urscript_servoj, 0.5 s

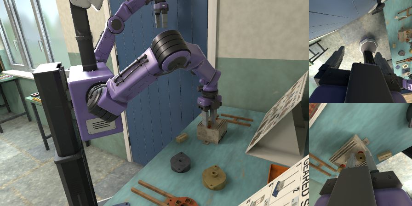R joints 138 32 31 103 -33 -70 142, 506 -214 96, 0 0 -100, -99 -11 0, 32. L joints 153 6 1 35 67 -163 69, 509 300 503, 0 0 -100, 0 -100 0, 94. Torso joints 670. Base. Camera 25 -925 543, 29 88 -37, 94 -34 -8
servoj([2.4018, 0.5501, 0.5470, 1.7910, -0.5678, -1.2281, 2.4852]) # right
rq_move(168) # right
servoj([2.6694, 0.0983, 0.0187, 0.6083, 1.1710, -2.8447, 1.2012]) # left
rq_move(0) # left
set_torso([0.670])
set_base([0.000, 0.000, 0.0000])

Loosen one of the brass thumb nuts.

servoj([2.3360, 0.6306, 0.6531, 1.7929, -0.6478, -1.3192, 2.0940]) # right
rq_move(255) # right
servoj([2.6691, 0.0992, 0.0189, 0.6067, 1.1747, -2.8495, 1.2041]) # left
set_base([0.000, 0.000, -0.0003])
